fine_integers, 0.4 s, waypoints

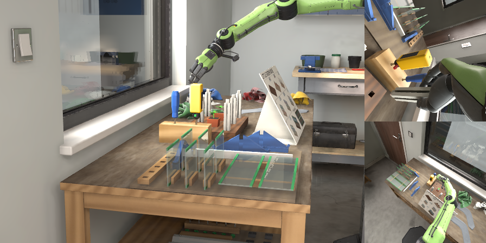R 285 -842 224, 0 -59 -81, 100 -3 2, 20, tips 15 28 125, 24 63 126, 6 64 126, -10 42 58. Base. Camera 2217 -407 451, -95 -24 -19, -24 97 0
28491,-84202,22352,18946,18171,-5919,2016,1542,2841,12493,2369,6331,12599,636,6382,12552,-988,4205,5822,0,0,0

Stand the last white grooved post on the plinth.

28558,-84297,17120,18960,18243,-5878,620,1603,3527,12358,2323,5858,12483,601,6140,12411,-986,4207,5814,3,0,4
